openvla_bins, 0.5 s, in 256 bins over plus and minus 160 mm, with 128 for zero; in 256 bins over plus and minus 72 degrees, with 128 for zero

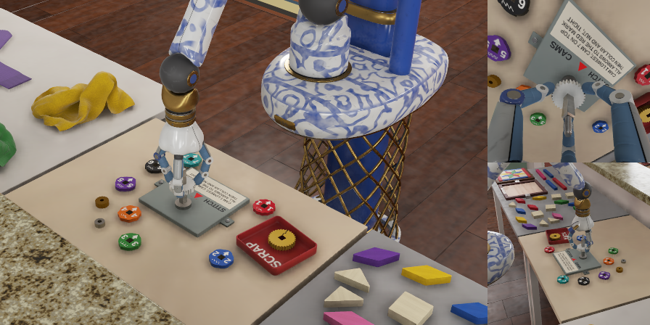R -126 41 1547, -2 83 56, 82 33 -46, 49, tips 0 -33 146, 27 16 146, -28 16 146. Base. Camera 980, 2 -83 -56

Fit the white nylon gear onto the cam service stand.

128 148 141 128 128 128 91 128 121 130 138 134 131 119 133 131 128 128 128
